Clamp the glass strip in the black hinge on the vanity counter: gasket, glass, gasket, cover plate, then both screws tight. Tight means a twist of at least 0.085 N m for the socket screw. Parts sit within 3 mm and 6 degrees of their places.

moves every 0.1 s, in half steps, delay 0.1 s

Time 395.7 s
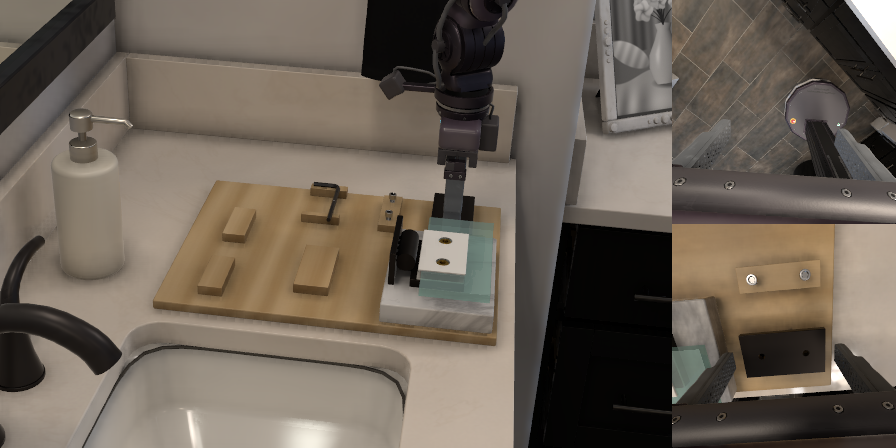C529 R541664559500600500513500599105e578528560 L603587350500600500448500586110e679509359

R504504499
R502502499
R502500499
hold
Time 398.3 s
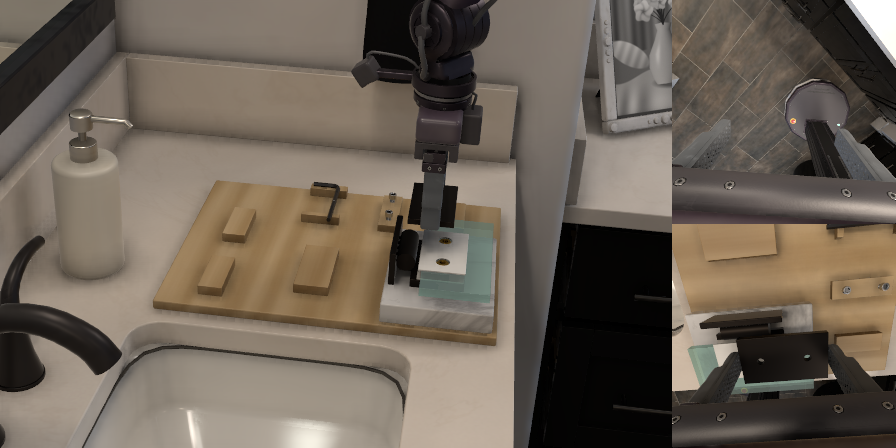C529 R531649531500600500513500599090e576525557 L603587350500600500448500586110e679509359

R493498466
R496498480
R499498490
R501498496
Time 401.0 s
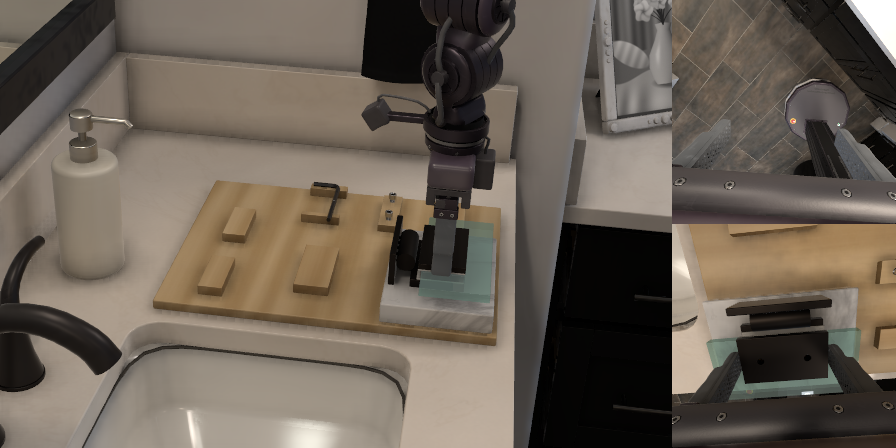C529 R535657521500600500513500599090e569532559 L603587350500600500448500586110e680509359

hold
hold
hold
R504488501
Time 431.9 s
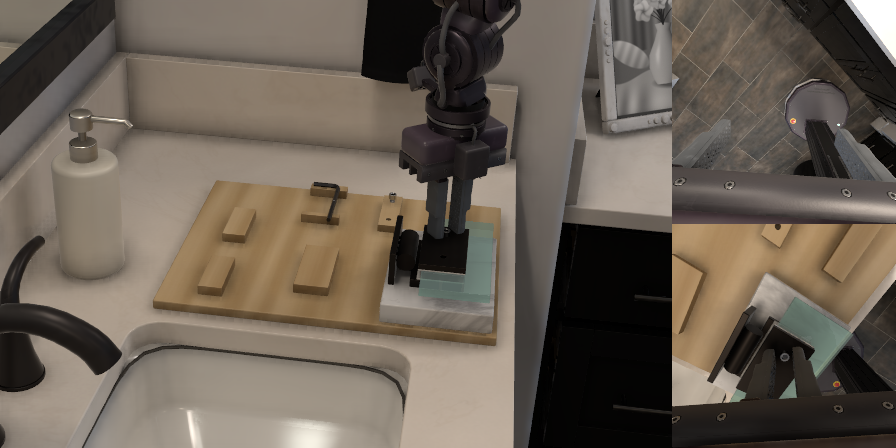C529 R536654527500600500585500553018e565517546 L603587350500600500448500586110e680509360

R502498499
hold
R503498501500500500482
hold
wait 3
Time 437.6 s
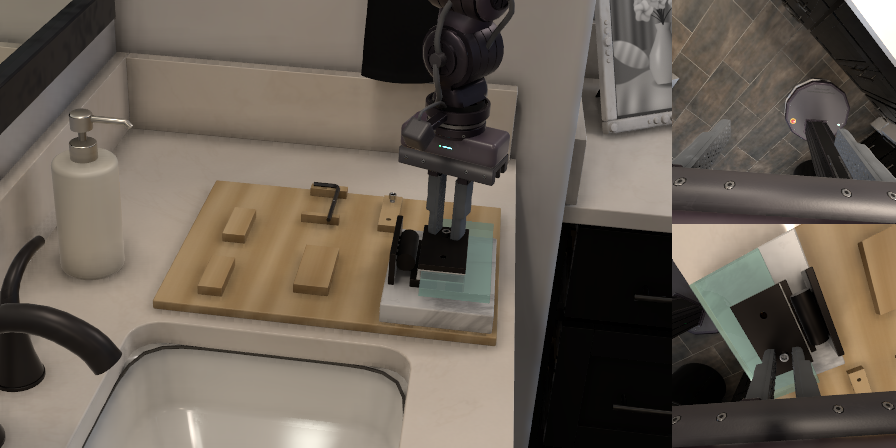C529 R536654527500600500407500536017e576532561 L603587350500600500448500586110e679509359

R503500501500384500500
R504498501500384500500
R502498499499384503500
R502498499499384503500
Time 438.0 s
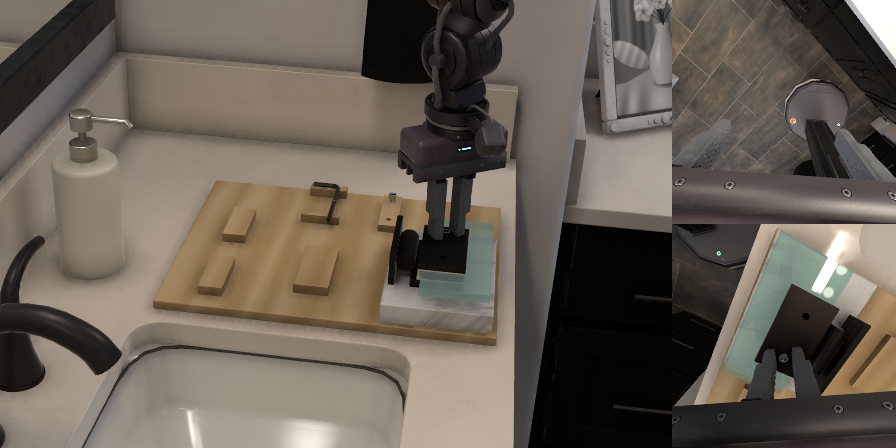C529 R536655527501600500414501449017e574529559 L603587350500600500448500586110e680509359

R503498501500384500500e491492492
R503498501500384500500
R502498499500384500500
R502500499500384500500
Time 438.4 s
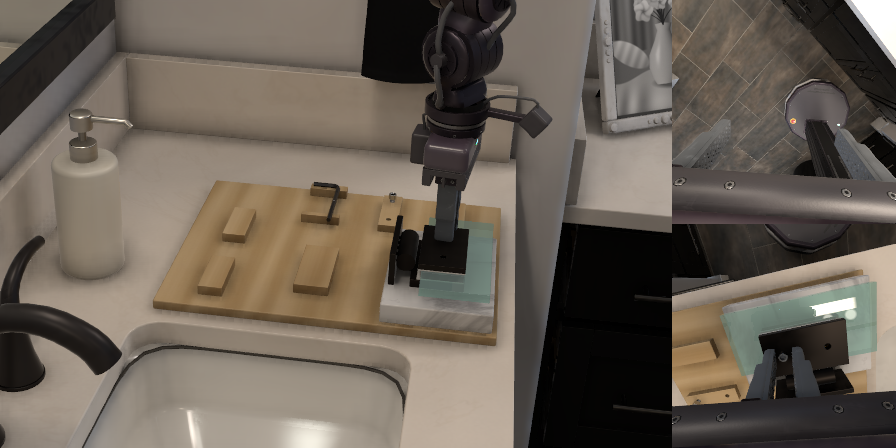C529 R536654527500600500486500401017e572526556 L603587350500600500448500586110e680509359

R502500499500384500500
R503498501501384502500
R504498501500388500500
R502498499500408500500
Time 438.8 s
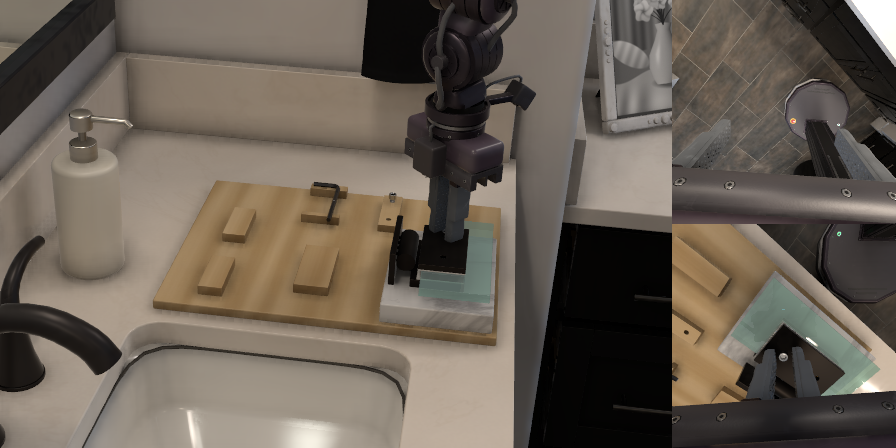C529 R536655527500600501568500427017e569523553 L603587350500600500448500586110e679509359

R502498499498436501500
R503498501498466501500
R503498501500488500500
hold
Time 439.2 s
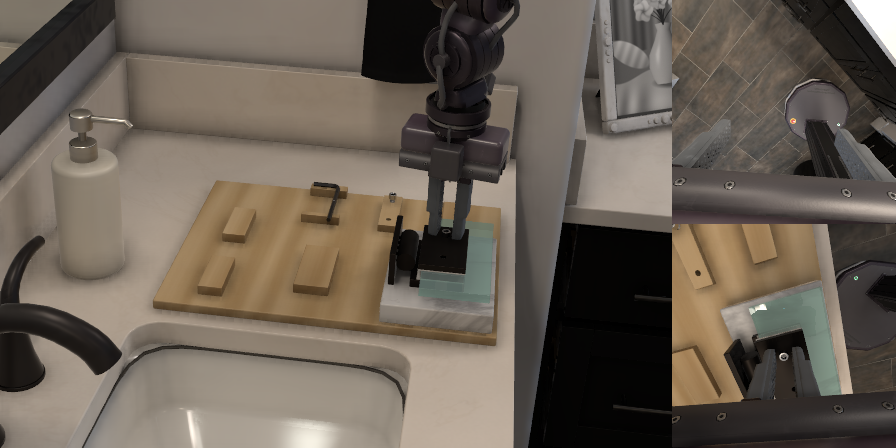C529 R536654527500600500595500470017e568520551 L603587350500600500448500586110e680509359

R502500499
R502500499500502500483
hold
hold
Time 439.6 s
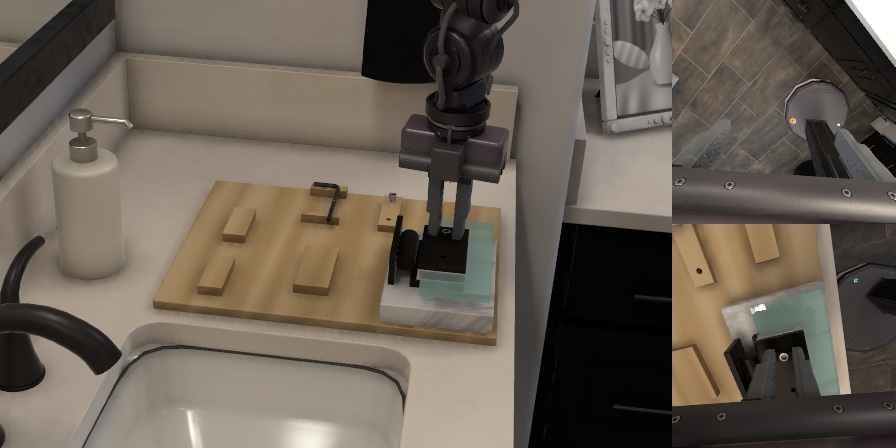C529 R536655527500600500596500471017e568521551 L603587350500600500448500586110e680509359

hold
hold
hold
R502498499500502500500
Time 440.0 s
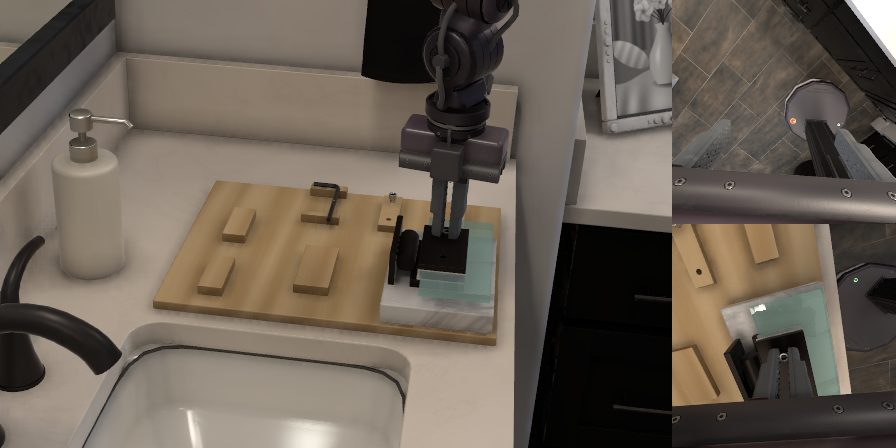C529 R536655527500600500596500471008e568521551 L603587350500600500448500586110e680509359

R502498499500520500500
R502498499500544500500
R502498499501576502500
R502498499501602502500
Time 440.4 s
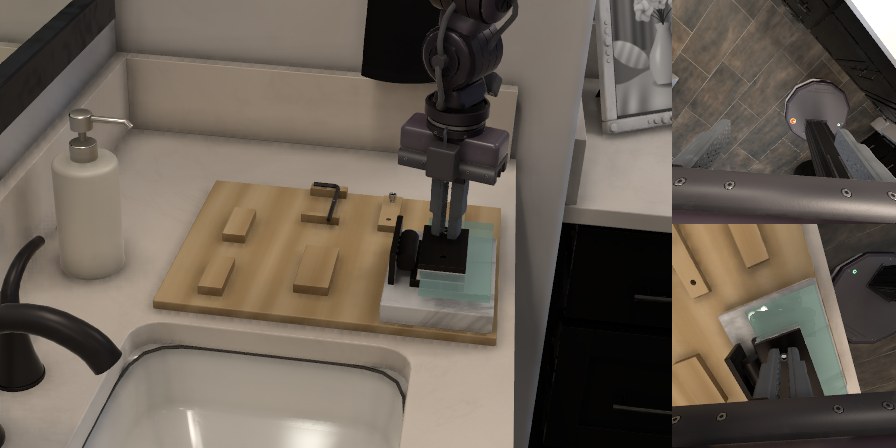C529 R536655527501600500589500455008e568521551 L603587350500600500448500586110e680509359

R504500499500614500500
R504502499500616500500
R504504499500616500500
R504506499500618500500
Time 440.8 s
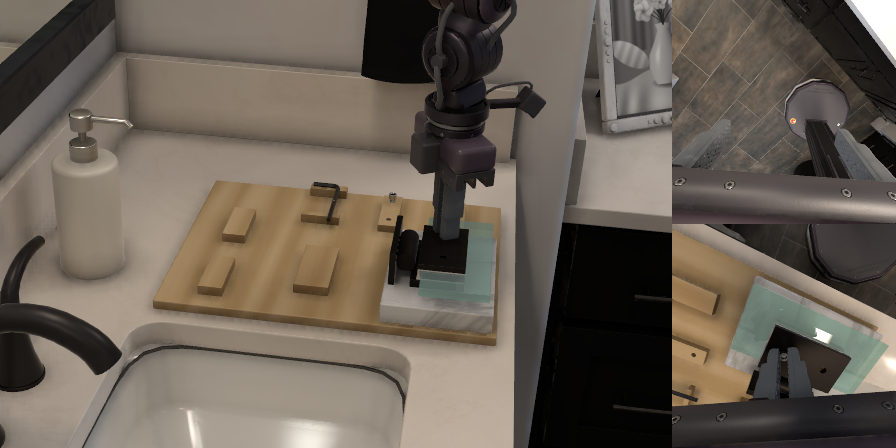C529 R536655527500600501527500404008e570524555 L603587350500600500448500586110e680509359

R504506499500616500500
R504506499500616500500
R504506499500616500500
R503506497498616501500
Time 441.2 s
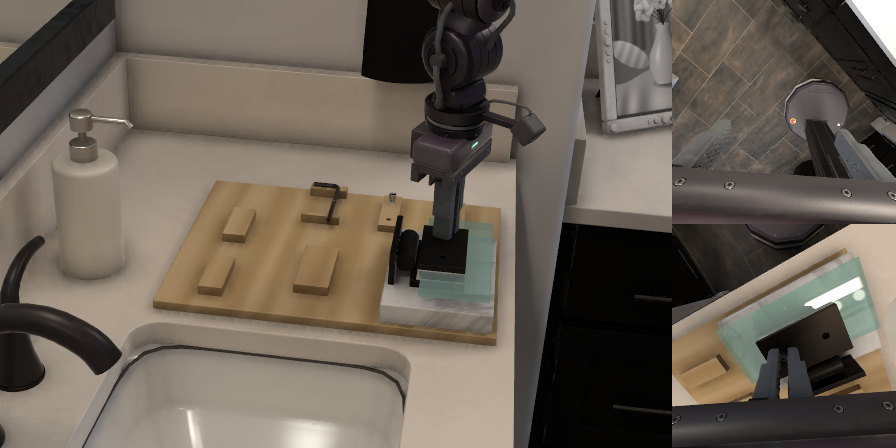C529 R536655527500600501441501419008e573528558 L603587350500600500448500586110e679509359

R503506497498618501500
R503506497500618500500
R503506497500616500500
R503506497498616501500
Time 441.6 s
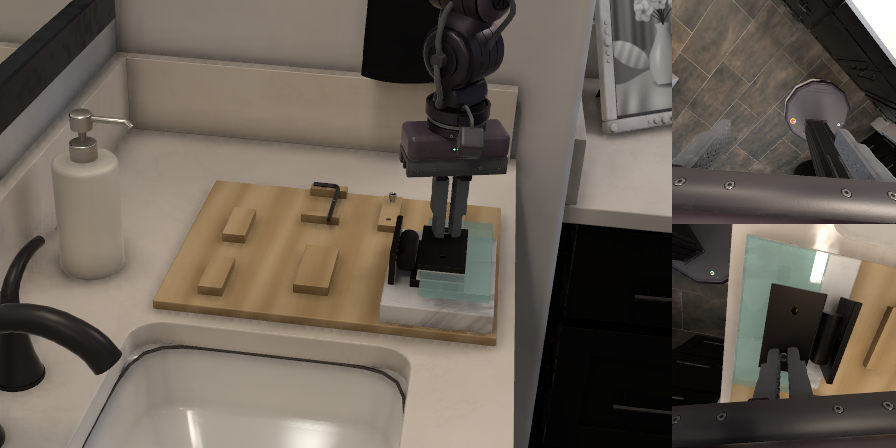C529 R536655527500600500400500496008e575530560 L603587350500600500449500586110e679509359

R501506497498618501500e508522512
R502506499500618500500
R504506499500616500500
R504506499498616501500
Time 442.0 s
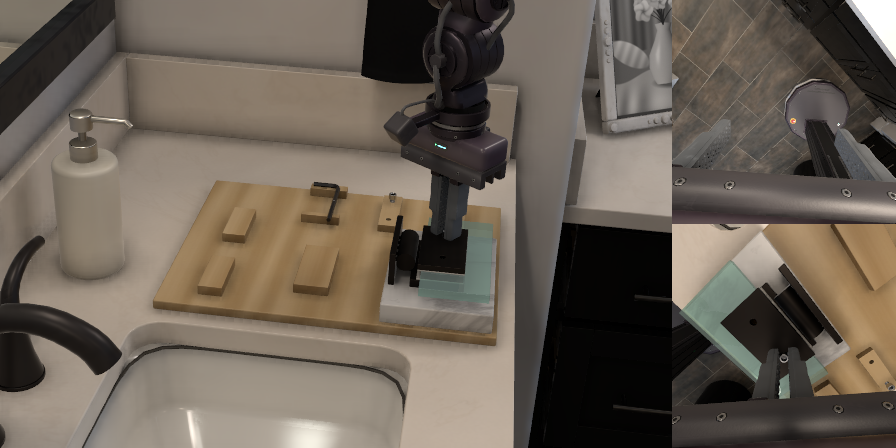C529 R536655527500600500434500575008e577534562 L603587350500600500449500586110e679509359

R504506499498618501500
R504504499498612501500
R504502499499588498500
R502498499499558498500
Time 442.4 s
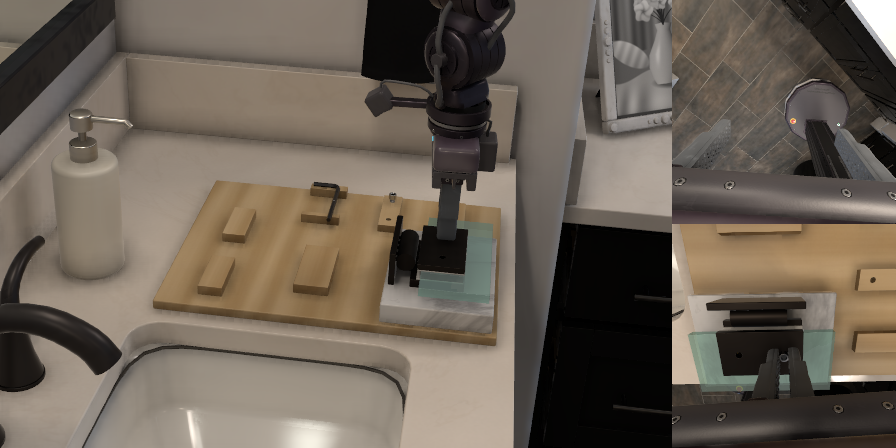C529 R536655527499600500516500599009e579536564 L603587350500600500448500586110e679509359

R502498499500530500500
hold
hold
R501498497500500500516
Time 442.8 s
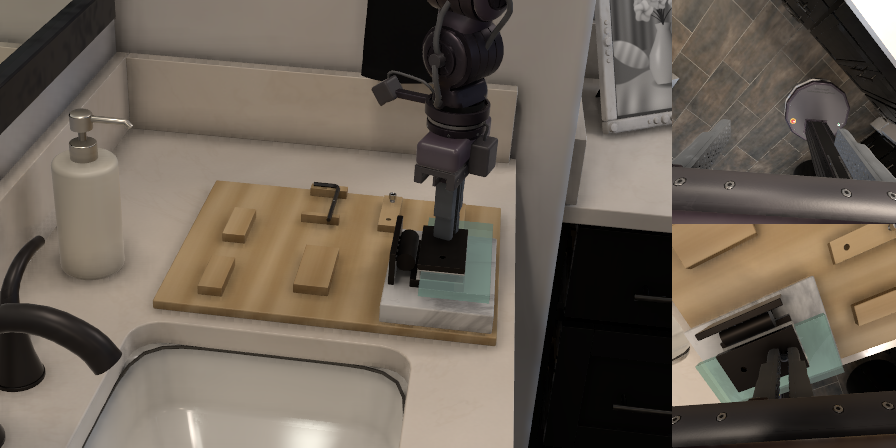C529 R536655527500600500543500590008e579537564 L603587350500600500448500586110e679509360

hold
hold
R504498499
R504496501501498502500
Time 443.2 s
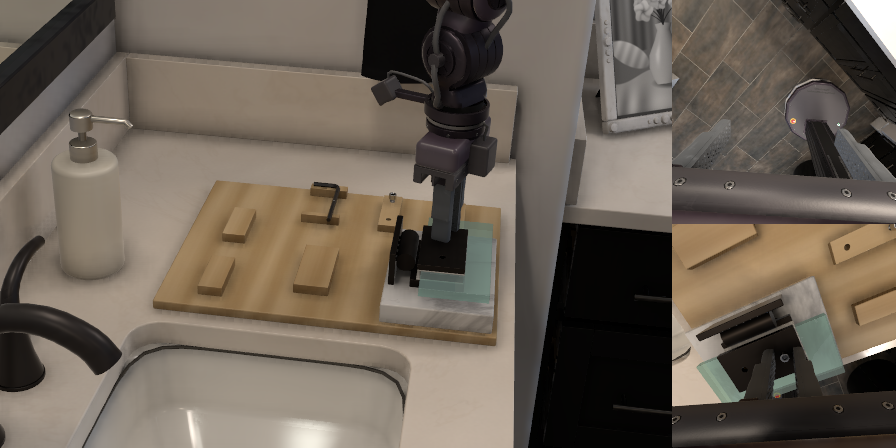C529 R536655527500600500543500590024e579537564 L603587350500600500448500586110e679509360

R503484501501494502500
R503470501500484500500
R499470511500456500500
R497478522500428500500e518484496
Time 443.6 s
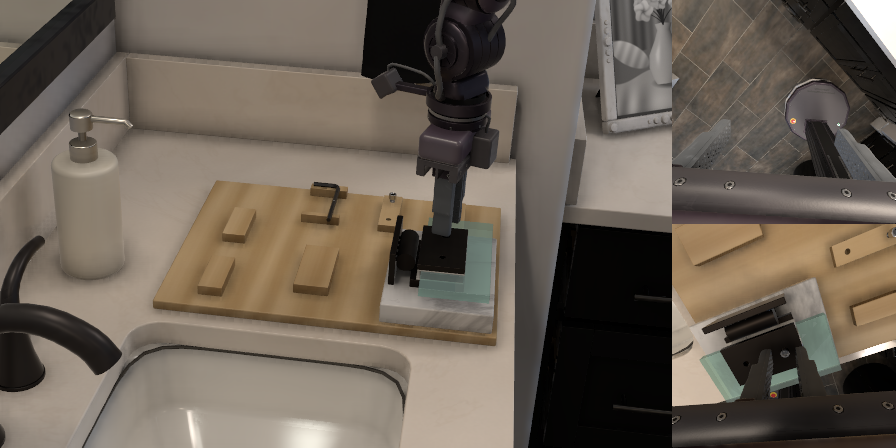C529 R536651527500600500538500593024e581535564 L603587350500600500448500586110e680509359

R492488534500414500500
R488496546500406500500
R487500550500402500500
R487502550500402500500
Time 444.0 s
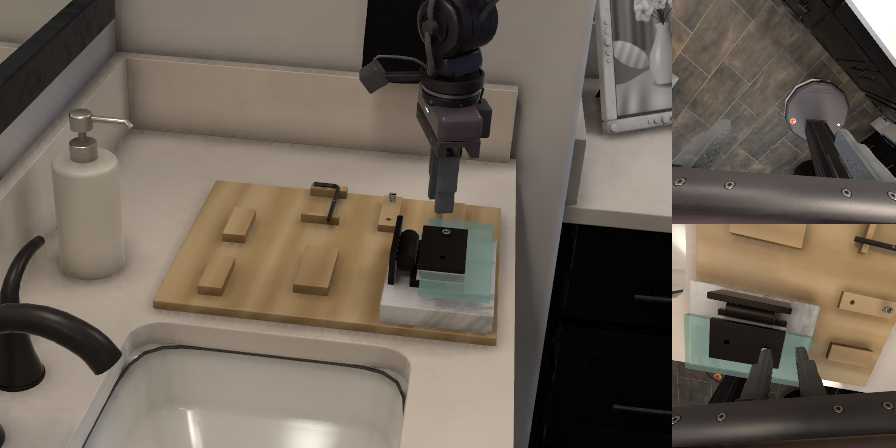C529 R534648534500600500475500597024e584531562 L603587350500600500448500586110e679509359

R487500550500402500500
R487500550500402500500
R487500550500404500500
R487502550501402502500
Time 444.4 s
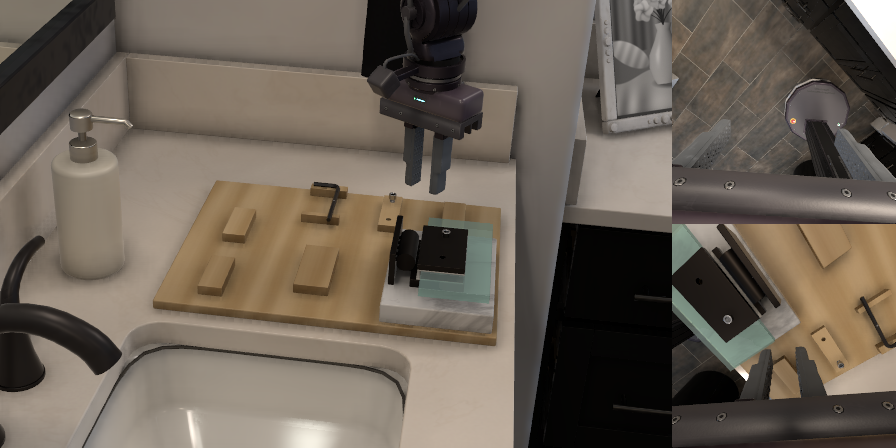C529 R530649546501600499416501554024e582526560 L603587350500600500448500586110e679509359

R486504549501402502500
R486506549500402500500
R488508546500404500500
R488510546501406502500
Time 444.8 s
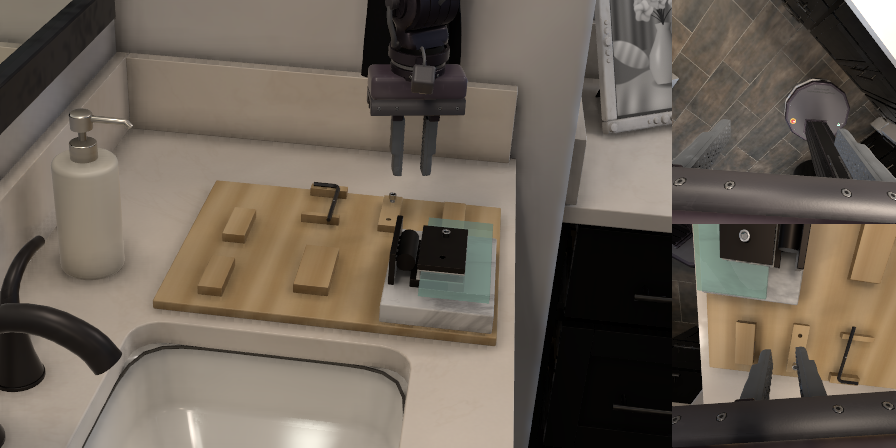C529 R527650557501600500402501482024e577524556 L603587350500600500448500586110e679509359

R488510542501416502500
R492510534500432500500
R498514520500456500500
R501518510501478502500
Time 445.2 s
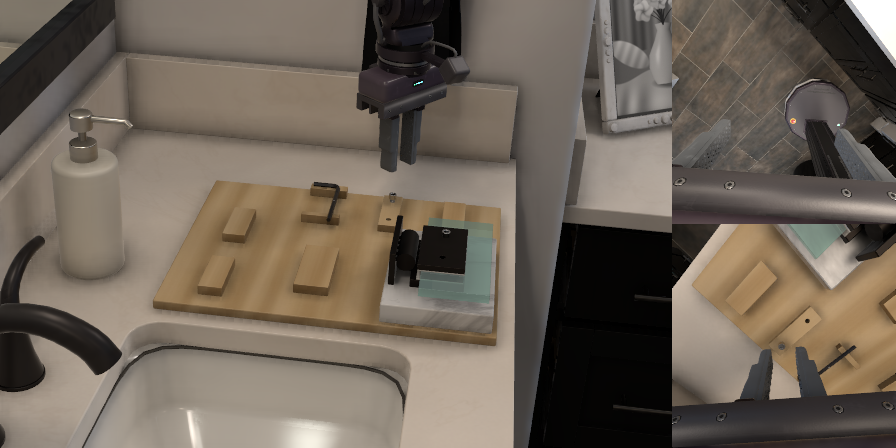C529 R523653566501600500432500427024e571524554 L603587350500600500448500586110e679509359

R501514504
R502508499
hold
hold
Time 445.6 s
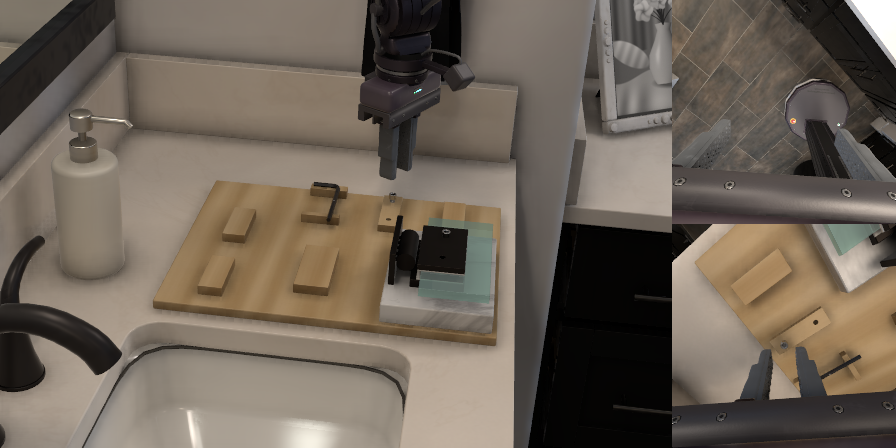C529 R523656568500600500439500421024e569526555 L603587350500600500448500586110e680509359

hold
hold
R500516500
R498532501
R500534500
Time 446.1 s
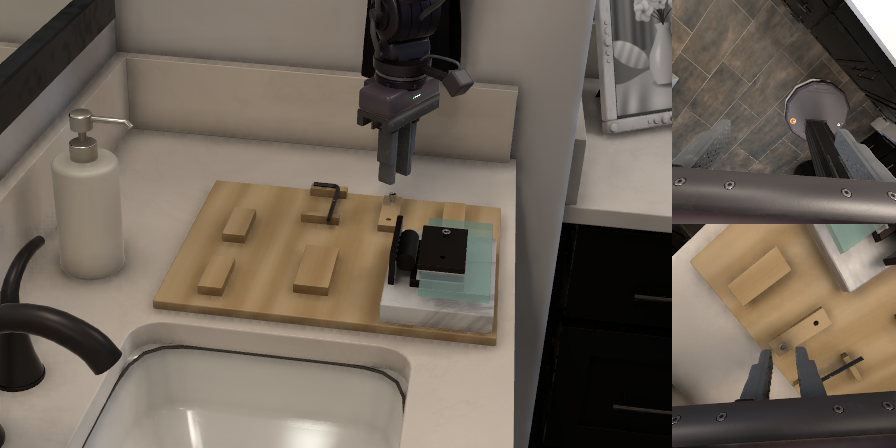C529 R523659567500600500439500421024e568527555 L603587350500600500448500586110e679509359

R503526501
R504518499
R504510499
hold
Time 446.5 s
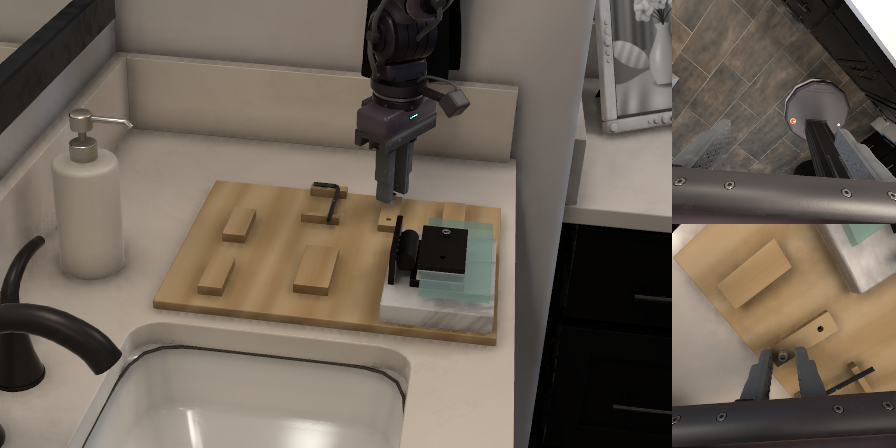C529 R523665568500600500439500421024e565531557 L603587350500600500448500586110e680509359

hold
R502498499
hold
R502498499500500500476
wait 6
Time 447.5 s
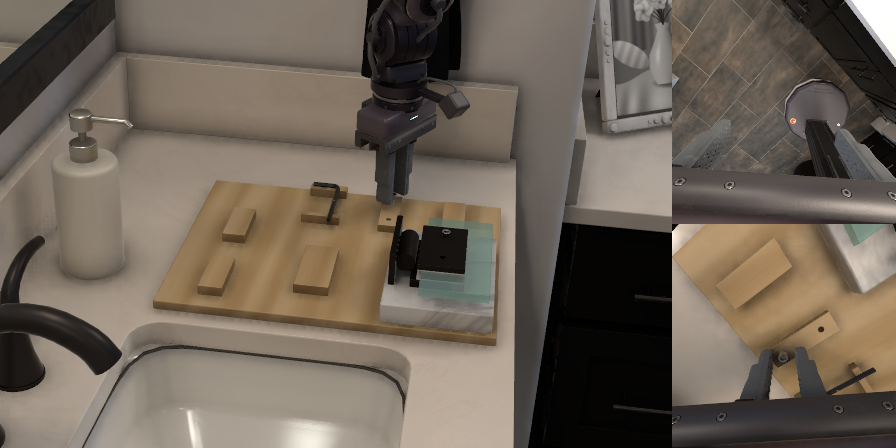C529 R523665568500600500439500421024e565532557 L603587350500600500448500586110e680509359

hold
hold
hold
R502496499500498500500
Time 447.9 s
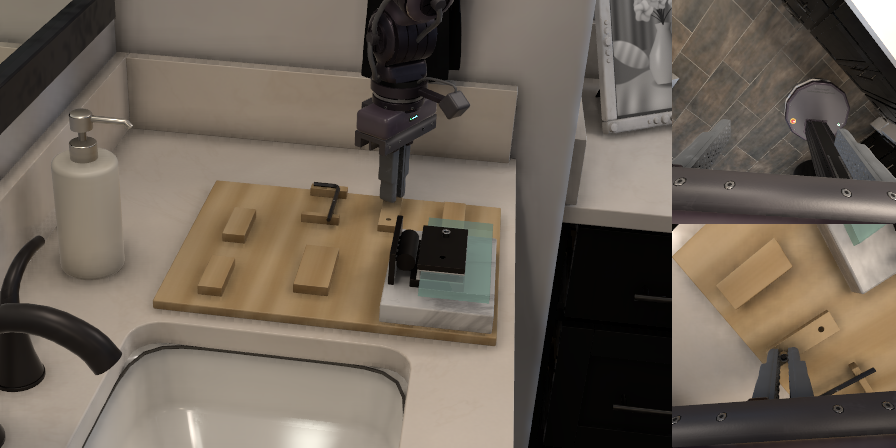C529 R523665568500600500439500421009e565532557 L603587350500600500448500586110e680509359

R502482499500494500500
R502462499500486500500
R504446499500460500500
R505436496500430500500
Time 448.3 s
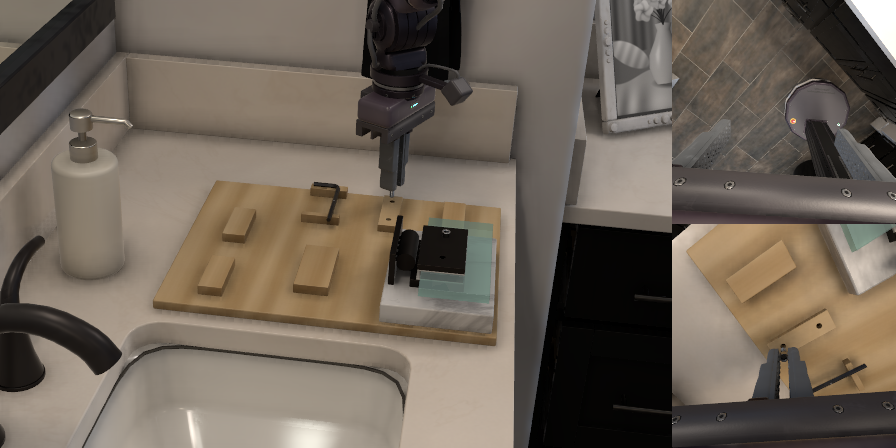C529 R522659568501600500447500415009e566529556 L603587350500600500448500586110e680509359

R506434492500412500500
R507440481500406500500
R510462459498404501500
R516484438498402501500
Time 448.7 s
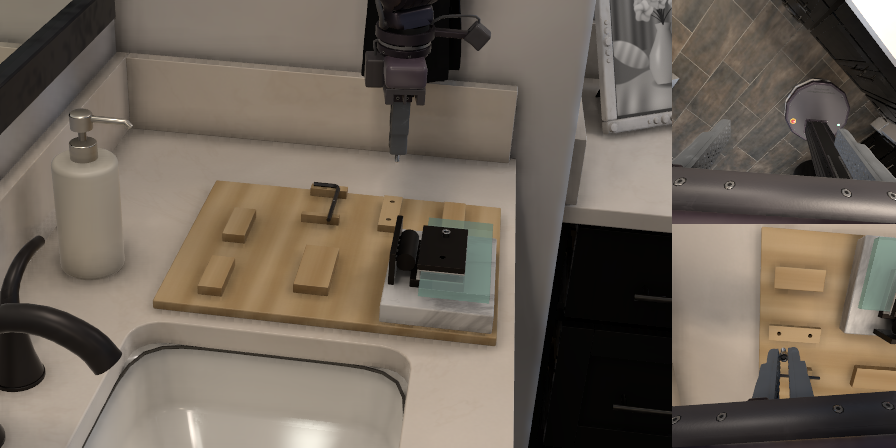C529 R523646565500600501512501401009e568517547 L603587350500600500448500586110e679509359

R518498427500402500500
R519500422500402500500e509492495
R521500422500402500500e536510533
R522502424498402501500e531516536
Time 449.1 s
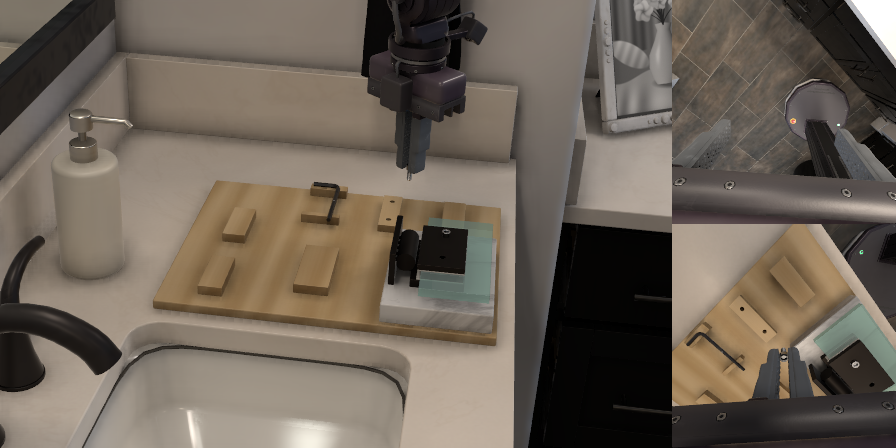C529 R527646548500600501577500437009e568511541 L603587350500600500448500586110e679509359

R520502424500402500500e515518527
R519502422499402498500e505520523
R519500422499402498500e496518514
R517500423500404500500e483508499
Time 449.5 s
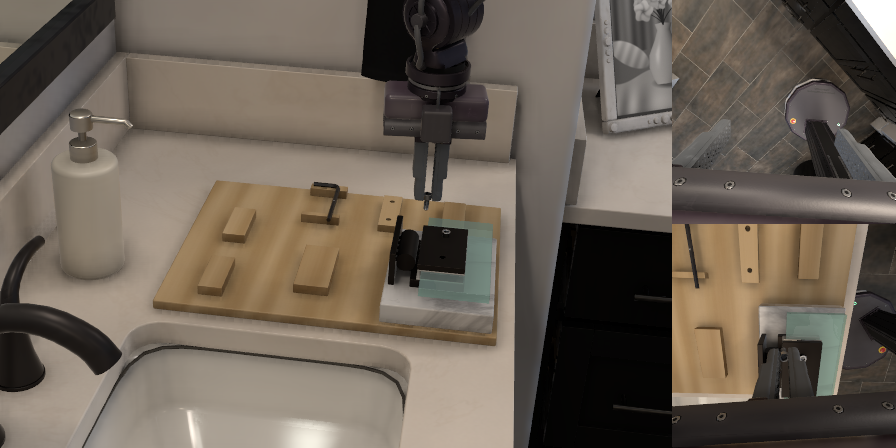C529 R531646531500600500600500508009e572515548 L603587350500600500448500586110e680509359

R516500432500414500500
R518502444500430500500
R514508464498454501500
R507512481498474501500
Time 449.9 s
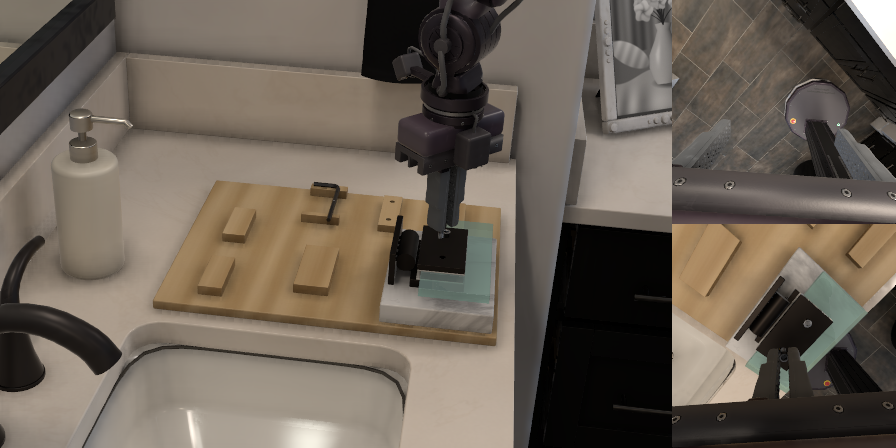C529 R534647517500600500578500563009e568516546 L603587350500600500449500586110e680509360

R504512492
R502508499500498500500
R501504502
hold
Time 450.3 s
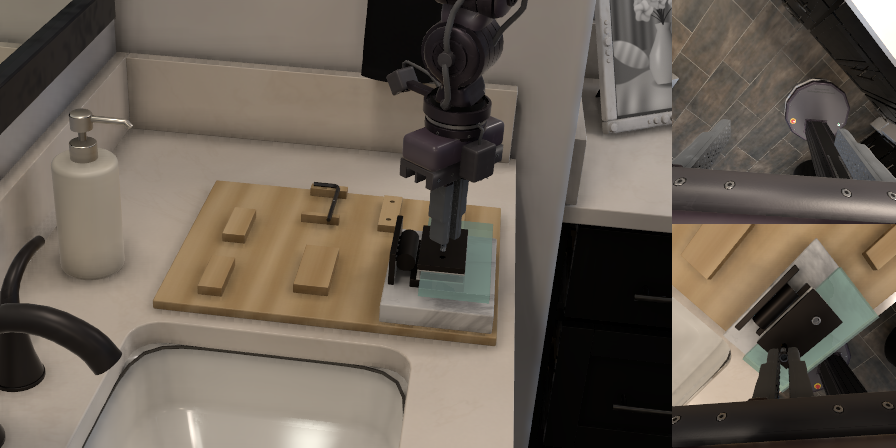C529 R534649515500600500572500569009e565518547 L603587350500600500448500586110e680509360

hold
hold
R504500501500498500500
R504504501500496500500
R504508499500494500500
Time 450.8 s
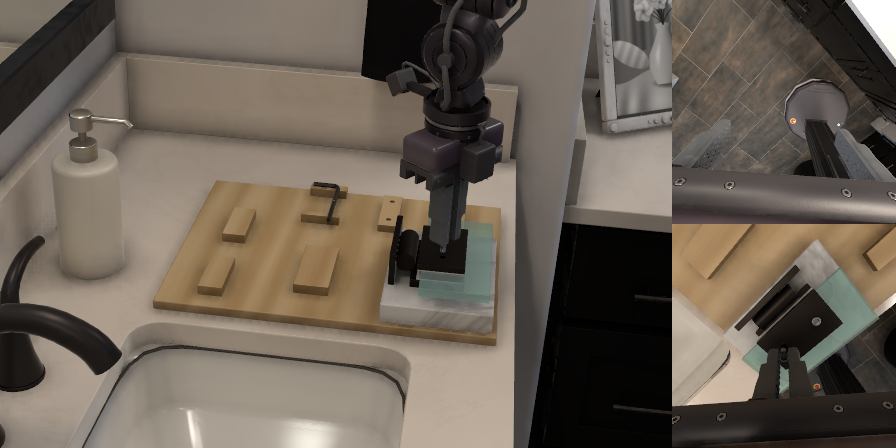C529 R534650515500600500572500570009e565518547 L603587350500600500448500586110e680509360

R504510499500494500500
R502510499501494502500
R503510501501492502500
R503514501500492500500
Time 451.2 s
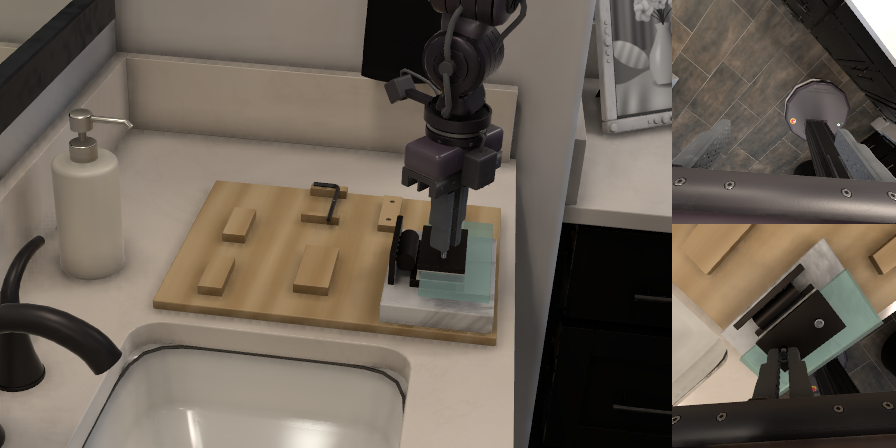C529 R535651515499600500568500573009e563520547 L603587350500600500448500586110e680509360

R503498501500502500500
R503496501499504498500
hold
hold
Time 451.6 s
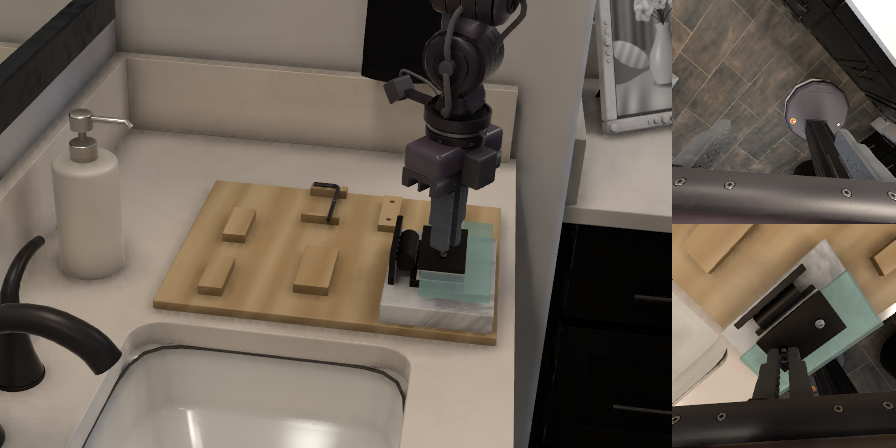C529 R535651515500600500568500573009e563520547 L603587350500600500448500586110e679509359

hold
hold
R502496499500496500500
R500494500
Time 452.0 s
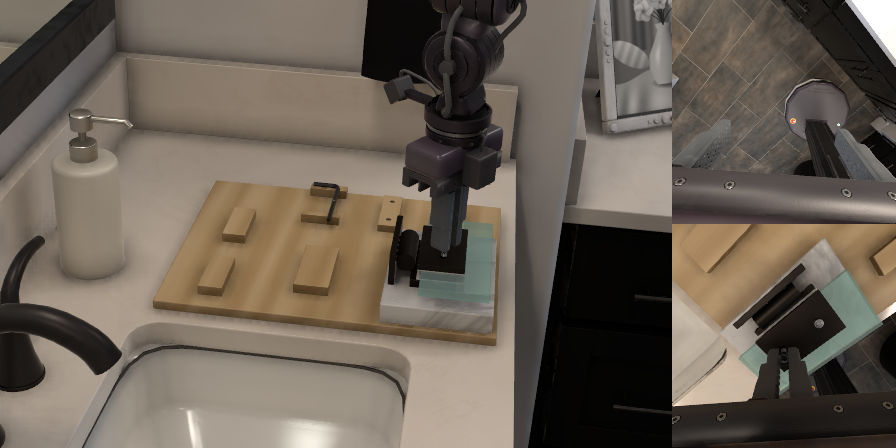C529 R535651515500600500568500574009e563520547 L603587350500600500448500586110e680509360

R501494502
R503494501
R504494501
hold
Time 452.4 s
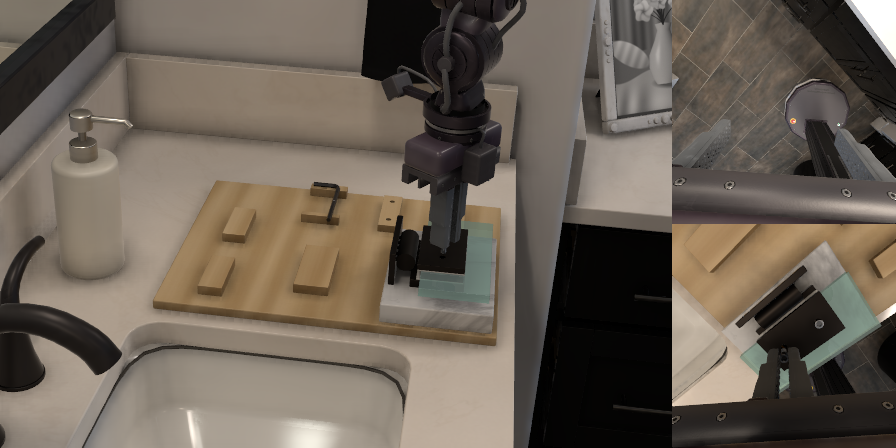C529 R534650515500600500567500575009e564519547 L603587350500600500448500586110e680509360

R502496499
hold
hold
hold
hold
